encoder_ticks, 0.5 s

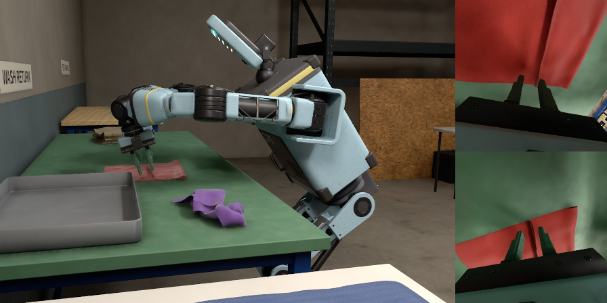R joints 131 19 -99 68 110 -97 -42, 577 -127 37, -28 0 -96, -96 0 28, 30. L joints 131 14 -101 61 -68 96 -45, 588 105 37, -28 -1 -96, -96 1 28, 30. Torso joints 287. Base. Camera 658 1565 339, -23 -96 -17, -97 23 1
3536,2268,927,2820,3298,945,1574,30,3543,2213,903,2745,1278,3145,1541,30,287,0,0,2048

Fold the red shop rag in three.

3578,2270,920,2827,3260,989,1573,34,3580,2225,908,2772,1234,3101,1552,34,287,0,0,2048
